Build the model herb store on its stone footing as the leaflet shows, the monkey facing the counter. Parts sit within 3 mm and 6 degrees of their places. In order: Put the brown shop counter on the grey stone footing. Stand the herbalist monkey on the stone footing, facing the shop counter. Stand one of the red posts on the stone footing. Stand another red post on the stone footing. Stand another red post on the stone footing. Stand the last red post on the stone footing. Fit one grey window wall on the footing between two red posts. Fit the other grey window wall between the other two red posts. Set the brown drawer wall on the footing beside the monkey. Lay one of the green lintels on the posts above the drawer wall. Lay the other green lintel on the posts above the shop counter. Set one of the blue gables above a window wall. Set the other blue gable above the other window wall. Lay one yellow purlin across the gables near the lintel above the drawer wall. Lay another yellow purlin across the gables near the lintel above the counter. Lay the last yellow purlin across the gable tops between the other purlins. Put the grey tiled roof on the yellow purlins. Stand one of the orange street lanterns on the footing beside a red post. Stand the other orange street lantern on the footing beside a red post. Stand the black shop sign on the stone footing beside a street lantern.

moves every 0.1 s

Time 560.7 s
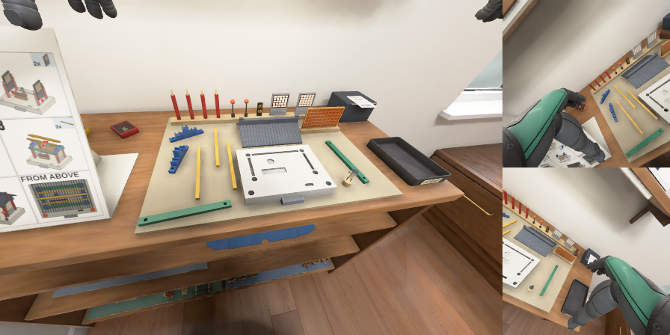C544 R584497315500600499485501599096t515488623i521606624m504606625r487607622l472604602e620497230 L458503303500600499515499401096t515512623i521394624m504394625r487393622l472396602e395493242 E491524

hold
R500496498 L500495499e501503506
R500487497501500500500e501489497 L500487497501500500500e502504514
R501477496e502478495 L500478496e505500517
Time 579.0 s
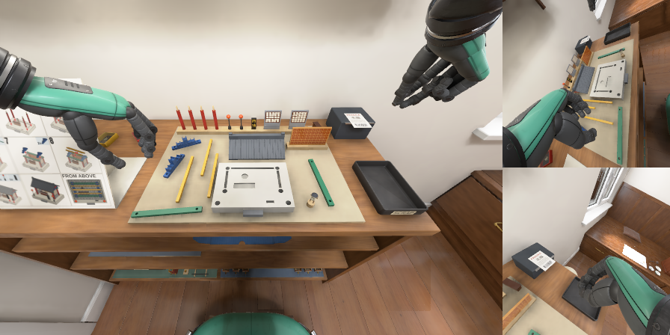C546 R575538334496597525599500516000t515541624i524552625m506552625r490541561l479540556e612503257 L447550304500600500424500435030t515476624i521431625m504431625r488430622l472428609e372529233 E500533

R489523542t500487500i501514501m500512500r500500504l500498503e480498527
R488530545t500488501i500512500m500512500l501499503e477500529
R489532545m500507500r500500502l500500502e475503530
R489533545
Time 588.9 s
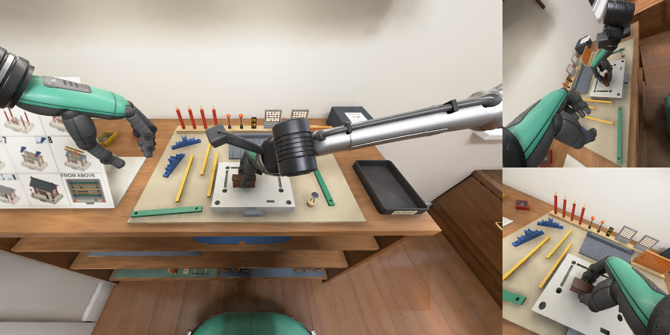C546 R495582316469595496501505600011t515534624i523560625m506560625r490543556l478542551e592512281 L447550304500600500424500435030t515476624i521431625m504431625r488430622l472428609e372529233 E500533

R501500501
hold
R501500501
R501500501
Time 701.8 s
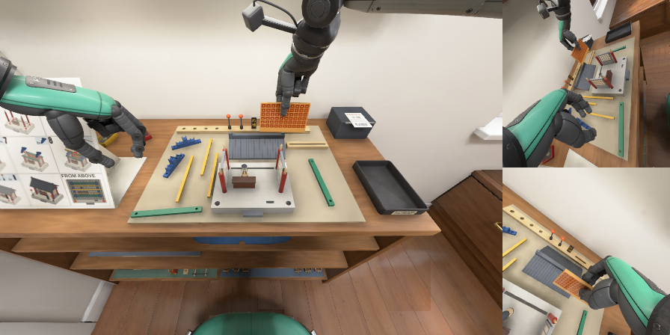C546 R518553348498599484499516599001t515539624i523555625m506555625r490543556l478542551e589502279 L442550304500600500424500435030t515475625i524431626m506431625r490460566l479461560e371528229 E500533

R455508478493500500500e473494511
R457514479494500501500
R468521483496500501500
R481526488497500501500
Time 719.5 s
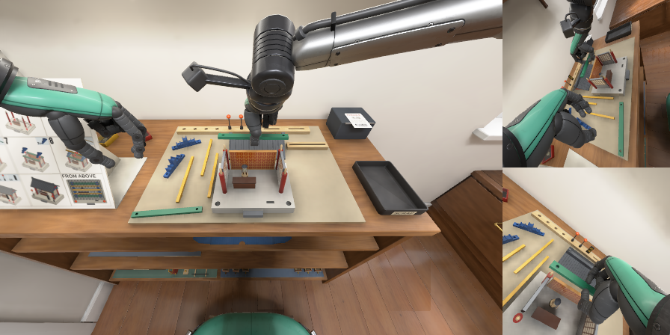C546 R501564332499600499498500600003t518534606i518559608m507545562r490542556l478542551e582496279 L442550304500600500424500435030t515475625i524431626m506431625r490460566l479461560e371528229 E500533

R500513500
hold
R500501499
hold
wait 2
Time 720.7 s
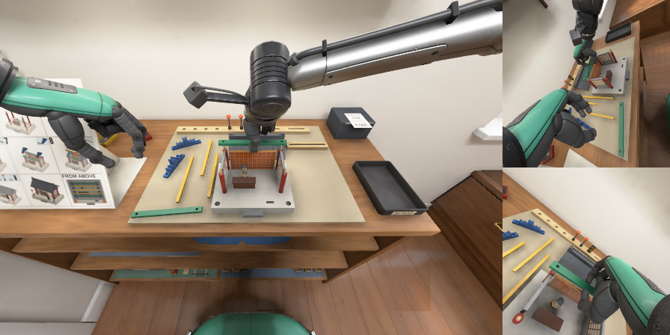C546 R501567332500600504498496600003t518534606i518559608m507545562r490542556l478542551e581497280 L442550304500600500424500435030t515475625i524431626m506431625r490460566l479461560e371528229 E500533

R500505500e497500501
R500505500
R500505499
R500504499
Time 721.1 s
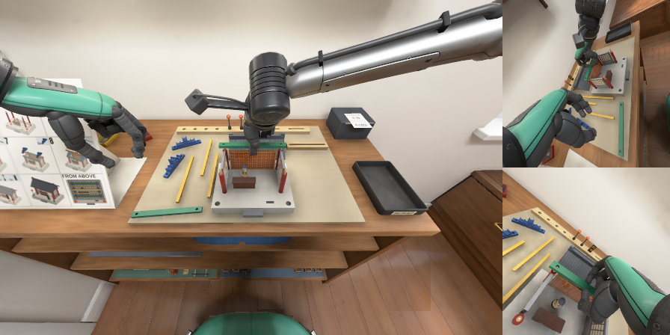C546 R501569332500600504498496600003t518534606i518559608m507545562r490542556l478542551e580497280 L442550304500600500424500435030t515475625i524431626m506431625r490460566l479461560e371528229 E500533

R500505499
R500505500
R501505500
R501504500
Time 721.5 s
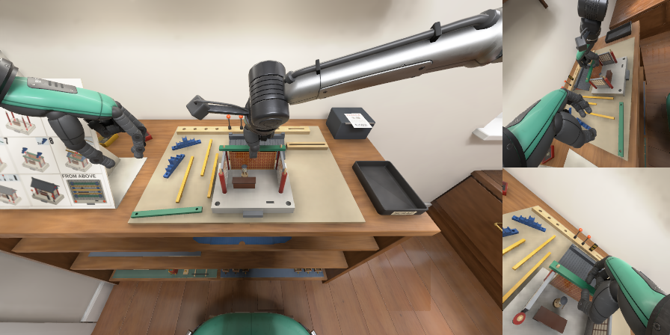C546 R501572332500600504498496600003t518534606i518559608m507545562r490542556l478542551e580498281 L442550304500600500424500435030t515475625i524431626m506431625r490460566l479461560e371528229 E500533

R500503500
Rt500504498i502493496r500501500
hold
hold
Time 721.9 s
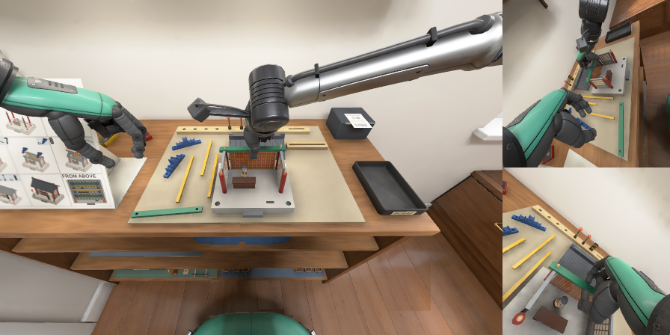C546 R501572332500600504498496600003t518534606i519558607m507545562r490543556l478542551e580498281 L442550304500600500424500435030t515475625i524431626m506431625r490460566l479461560e371528229 E500533

hold
Rt500502499i500496498
Rt500501500i500499500
Rt500499500i500501500
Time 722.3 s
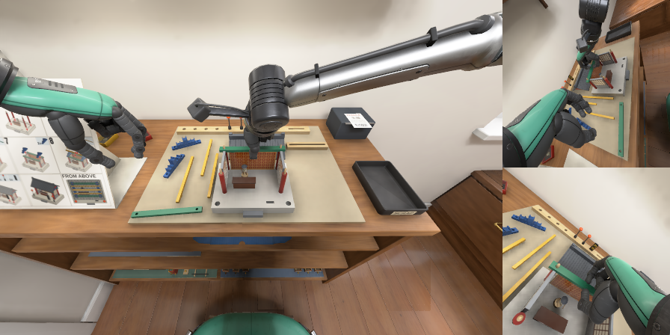C546 R501572332500600504498496600004t518533606i519559608m507545562r490543556l478542551e580498281 L442550304500600500424500435030t515475625i524431626m506431625r490460566l479461560e371528229 E500533

Rt500498500i500502500
Rt500497501i500502500
Rt500496501i500503500
Rt500494501i499507500m500499504r500499502l500499501
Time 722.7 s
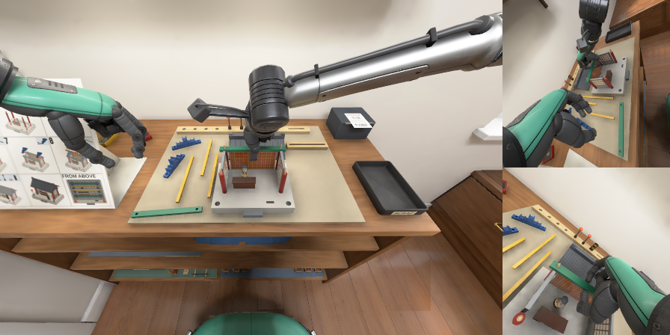C546 R501573332500600504498496600009t518529607i519562608m507545563r490543556l478542551e580499281 L442550304500600500424500435030t515475625i524431626m506431625r490460566l479461560e371528229 E500533

Rt500496500m500499506r500498506l501498505
Ri498504500m500500506r500499504l500499504
Rt499500499i499501500m500500506r500497504l501498504
Rm500499505r500498503l501498503
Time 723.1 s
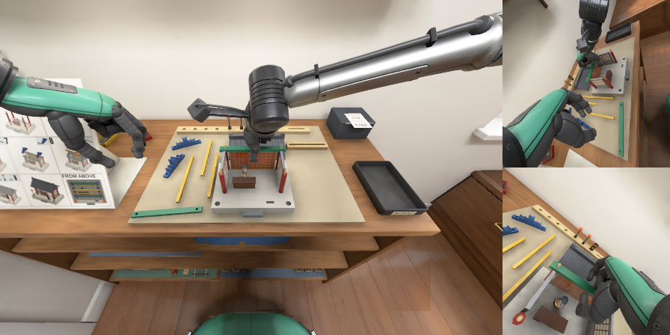C546 R501572332500600504498496600014t517526606i517567608m507544571r490540562l479539556e580499281 L442550304500600500424500435030t515475625i524431626m506431625r490460566l479461560e371528229 E500533

Rm500499504r500499503l501499503
Rr500500502
Rr500500502
Rm500500501r500500502l500500501
R500496500r500501501l500500501 L497497500
R500488499 L490492500
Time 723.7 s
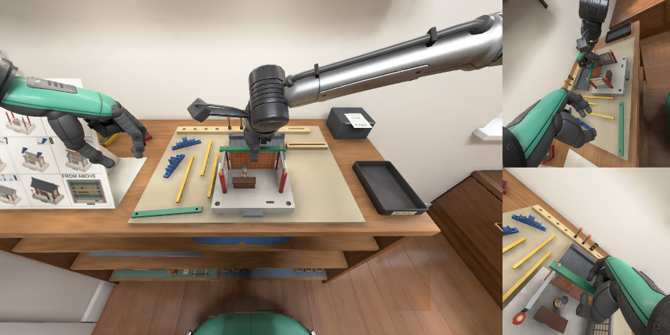C546 R501572332500600504498496600014t517527606i517567608m507543574r490540566l479539559e580498281 L442550304500600500424500435030t515475625i524431626m506431625r490460566l479461560e371528229 E500533

R499478498i500499500 L479489499
R495471496 L465491499
R486472490e491486495 L456495499
R473480480499499499500e480484498 L453499499499501501500e499514486
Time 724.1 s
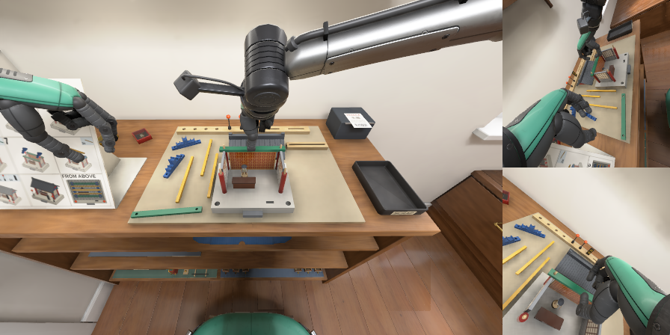C546 R498562330500600504498496600013t517527606i517567608m507543574r490540566l479539559e579494279 L429547304501600500424501435030t515475625i524431626m506431625r490460566l479461560e371532223 E500533

R463491472499498499500t501501500 L455502499
R459501470499497500500 L462505499
R459509470498498500500t500501500 L471507500
R461514471498498500500e462499506 L483508500
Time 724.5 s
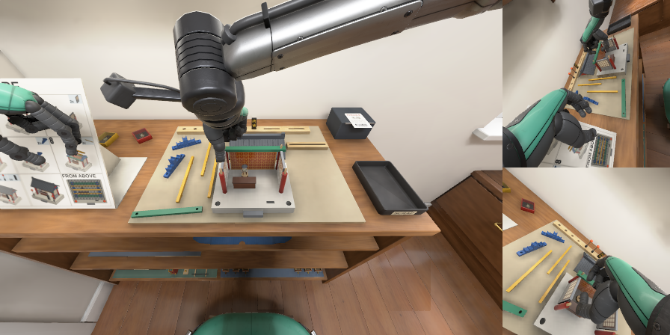C546 R482561318501600503495497600013t518527606i517566608m507543574r490540566l479539559e566491281 L413548304500600500424500436030t515475625i524431626m506431625r490460566l479461560e371536219 E500533

R462518472499498500500e461500504 L491507500
R464523473499498500500e462504504
R466528474499498500500e464511506
R470533478e468525512 L501500500
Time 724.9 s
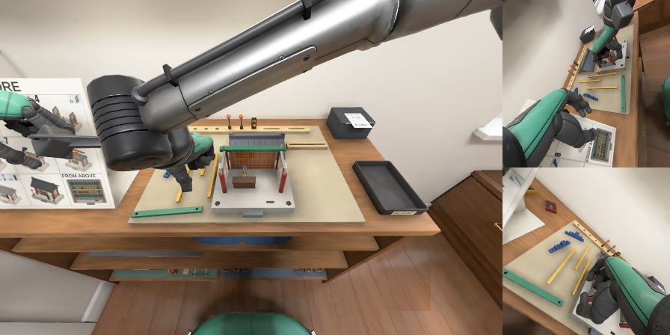C546 R467570307501600501492499600012t517527606i517566608m507543574r490540566l479539559e549493283 L410550304500600499424500436030t515475625i524431626m506431625r490460566l479461560e371537218 E500533

R477535483499499501500e477538517
R486534489e487543518
R493530495e494539514
R498522498e499527509
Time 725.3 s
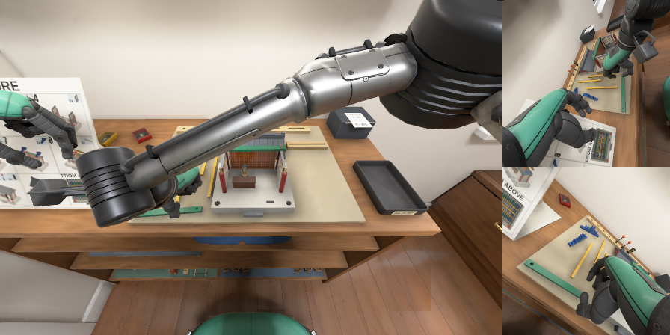C546 R459584301501600500491500600012t517527606i517566608m507543574r490540566l479539559e542509289 L410550304500600499424499436030t515475625i524431626m506431625r490460566l479461560e371537218 E500533

R500513499e499514504
Re501507502
hold
R500500500
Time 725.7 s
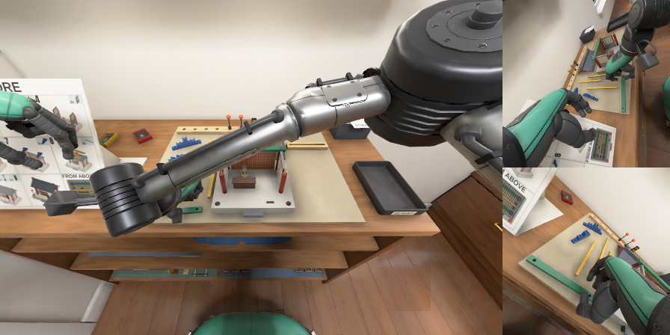C546 R459588301500600500491500600012t517527606i517566608m507543574r490540566l479539559e542514291 L410551304500600500424500436030t515475625i524431626m506431625r490460566l479461560e371537218 E500533

hold
hold
hold
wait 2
R501508501e502510503
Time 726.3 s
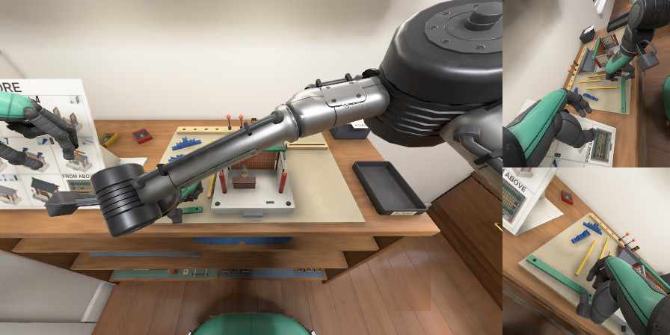C546 R459589301500600500491500600012t517527606i517566608m507543574r490540566l479539559e542514291 L410551304500600499424499436030t515475625i524431626m506431625r490460566l479461560e371537218 E500533

R501516502501499500500e502521505
R501518501e501527505
R500514501e502524504 L500499500
R500509500e501516502
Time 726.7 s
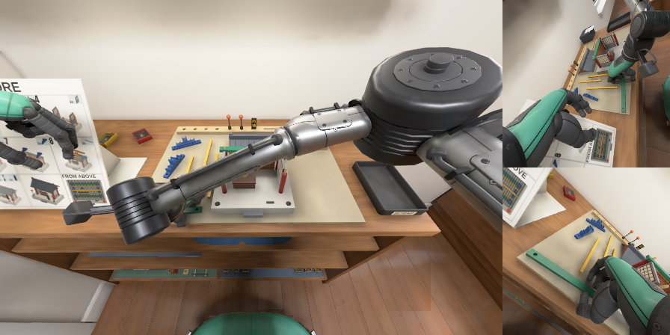C546 R459595302500600501490499599012t517527606i517566608m507543574r490540566l479539559e543523293 L410550304500600499424499436030t515475625i524431626m506431625r490460566l479461560e371537218 E500533

hold
hold
hold
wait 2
R500500499
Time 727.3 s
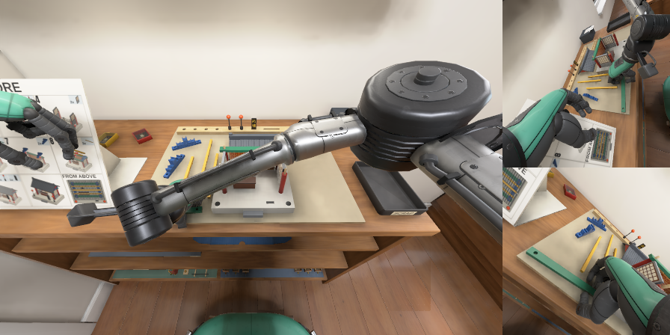C546 R459596302500600501490499600012t517527606i517566608m507543574r490540566l479539559e543525293 L410551304500600499424499436030t515475625i524431626m506431625r490460566l479461560e371537218 E500533

R500501499
hold
Rt500505500i500495500
hold
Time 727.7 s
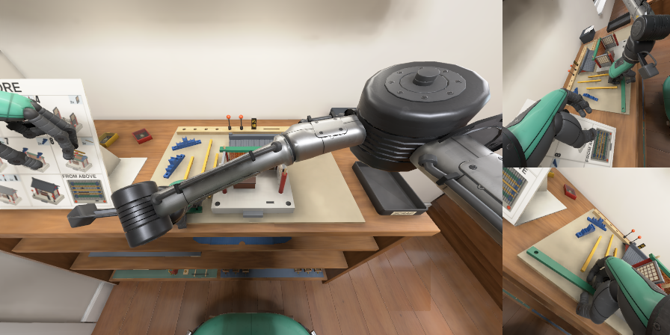C546 R459596302500600501490499600011t517529606i517566607m507543574r490540566l479539559e543525293 L410551304500600499424499436030t515475625i524431626m506431625r490460566l479461560e371537218 E500533

hold
Ri500495500
Rt500501500
Rt500502500i500495500
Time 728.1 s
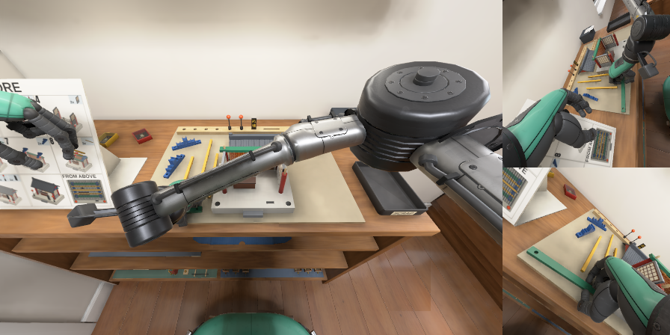C546 R459596302500600501490499600004t517533606i518560608m507543574r490540566l479539559e543525293 L410551304500600499424499436030t515475625i524431626m506431625r490460566l479461560e371537218 E500533

R500501500t500499500i500499500
Rt501501499i501498499m500500499
Rt501504498i501496498m500500497r500500497l500501498
Rt501505497i501495497l501500497
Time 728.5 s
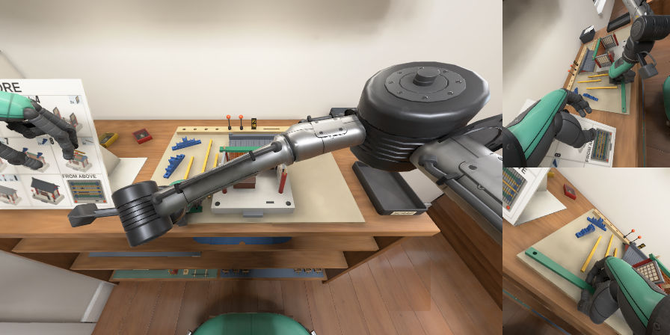C546 R459596302500600501490499600003t518533606i519559607m507544573r490540565l479539559e543525293 L410551304500600499424499436030t515475625i524431626m506431625r490460566l479461560e371537218 E500533

R500500499m500500497r500500497l501501497
Rt501505498i501494498m500500497r500500497l501501498
Rt500505498m500500497l500500498
Rm500500497r500500497l500500498
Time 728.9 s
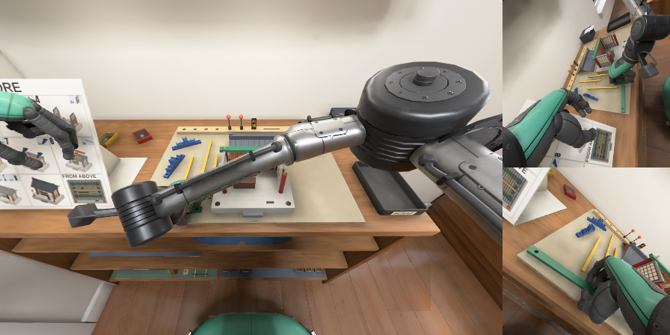C546 R459596302500600501490499600002t518534606i519559608m507544569r490540561l479540555e543525293 L410551304500600499424499436030t515475625i524431626m506431625r490460566l479461560e371537218 E500533

Rm500500497l500500498
R500496500m500500497r500501497l500501498e502504501
R500489500e503507501
R502477501i501494497m500500497r500501498l500501498e507496501
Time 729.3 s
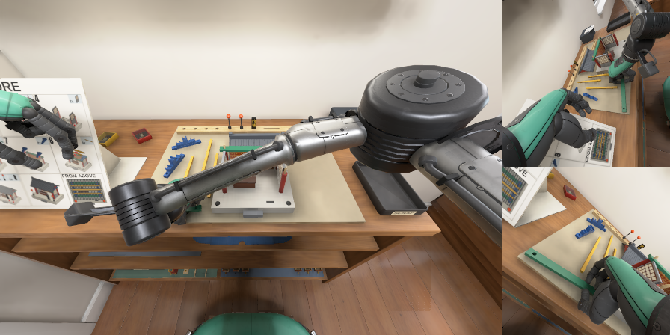C546 R459594302500600501490499600002t518534606i519559608m507544565r490541558l479541553e544526293 L410550304500600499424499436030t515475625i524431626m506431625r490460566l479461560e371537218 E500533

R507465501500501500500e511484500
R514457502e517478499
R522454504500501500500m500501499r500501499l500501499e525477498
R530456506500501500500e533478497
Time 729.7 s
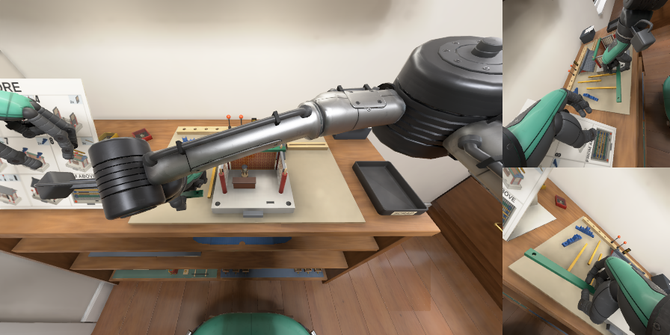C546 R465578303500600501491499600002t518534606i519559608m507544563r490541557l478541551e551519293 L410551304500600500424500436030t515475625i524431626m506431625r490460566l479461560e371537218 E500533

R537461507500502500500
R542466508r499501499
R545471509499502499500
R548476510500502499500
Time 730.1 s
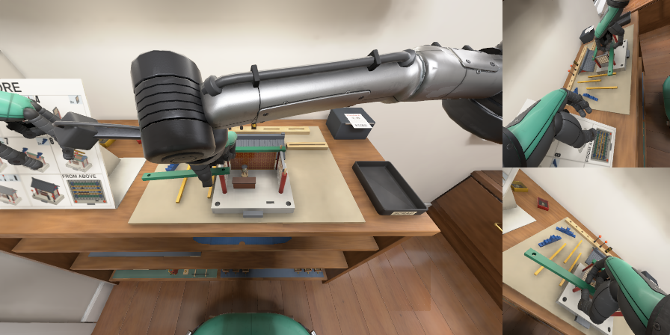C546 R482563306500600501494499600003t518534606i519559608m507545563r490543556l478542551e569513291 L410551304500600499424500436030t515475625i524431626m506431625r490460566l479461560e371537218 E500533

R550481510500503500500e550496484
R551488510e551499480
R551495510500502499500
R544505509500502499500
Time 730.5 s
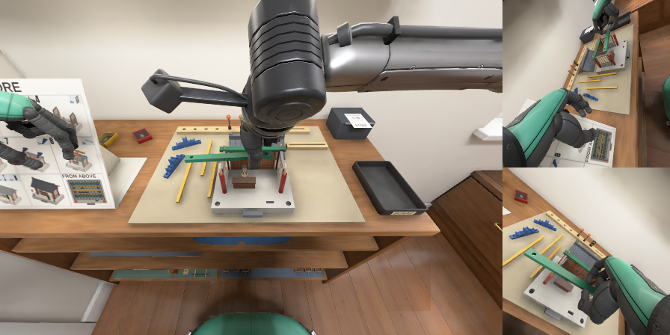C546 R503557310500600501497499600003t518534606i519559608m507545563r490543556l478542551e590513283 L410551304500600499424500436030t515475625i524431626m506431625r490460566l479461560e371537218 E500533

R531515506
R517521503
R506519501500501499500
R500512500
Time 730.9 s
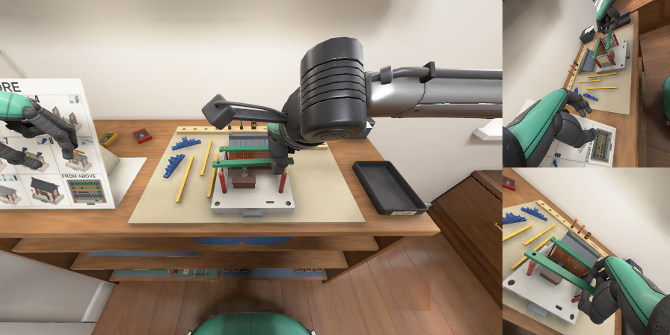C546 R512564312500600501498499600003t518534606i519559608m507545563r490543556l478542551e598518279 L410550304500600499424500436030t515475625i524431626m506431625r490460566l479461560e371537218 E500533

R499505500
R500501500
hold
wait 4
R500501500502501501500
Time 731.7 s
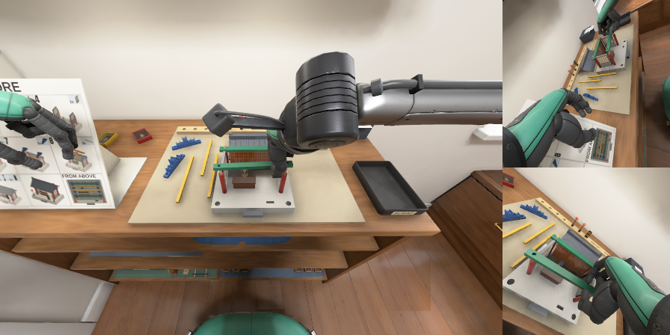C546 R512566312501600501499499600003t518534606i519559608m507545563r490543556l478542551e598519279 L410550304500600499424499436030t515475625i524431626m506431625r490460566l479461560e371537218 E500533

R500503499505502503500
R500505499506502503500
R501505499504502501500
R501505500
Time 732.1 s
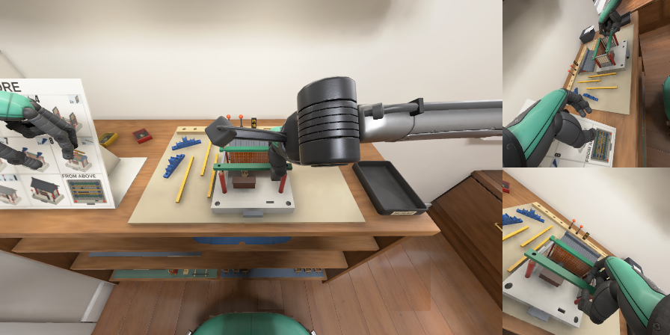C546 R512568312498600508502492600003t518534606i519559608m507545563r490543556l478542551e599520279 L410550304500600499424499436030t515475625i524431626m506431625r490460566l479461560e371537218 E500533

R500505500
R499505500
R500504500
R500504500e500499500
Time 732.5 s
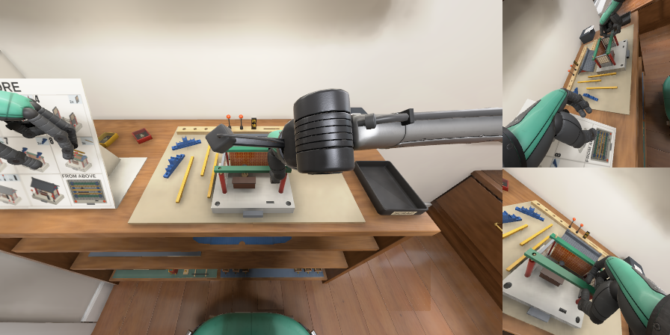C546 R512570312498600508502492600003t518534606i519559608m507545563r490543556l478542551e598521279 L410550304500600499424499436030t515475625i524431626m506431625r490460566l479461560e371537218 E500533

R500505499e501500500
R500505499
R500505500
R500503500
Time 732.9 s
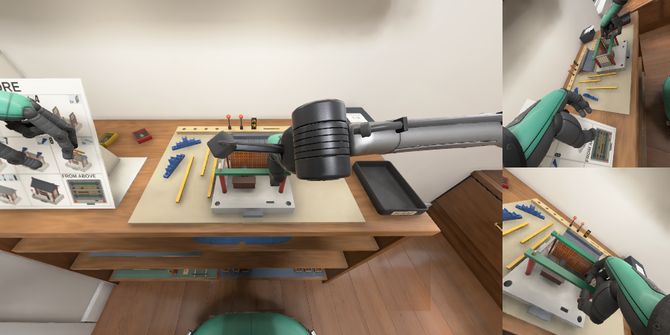C546 R512572312498600508502492600003t518534606i519559608m507545563r490543556l478542551e598522279 L410550304500600499424499436030t515475625i524431626m506431625r490460566l479461560e371537218 E500533

R500501500
hold
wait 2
Rt501503499i501495497
Rt500501500i500498499
